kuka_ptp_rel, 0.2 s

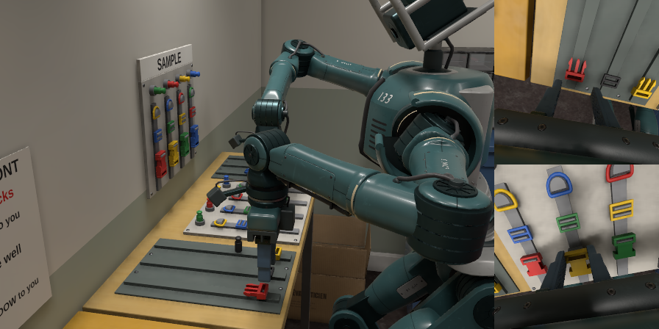R joints 107 7 -107 102 -75 73 -91, 368 38 45, 0 -1 -100, 0 -100 1, 33. L joints 123 92 -119 129 -88 94 -140, 309 370 61, 0 -1 -100, 3 -100 1, 46. Torso joints 281. Base. Camera 170 1119 503, 21 -92 -32, -98 -22 -1

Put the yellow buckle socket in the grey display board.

R: PTP_REL {A1 -0.07, A2 -0.26, A3 -0.04, A4 0.07, A5 -0.12, A6 -0.12, A7 0.34}
R: GRIP(22.0)
L: PTP_REL {A1 -0.07, A2 0.36, A3 0.11, A4 -0.03, A5 -0.13, A6 0.13, A7 -0.35}
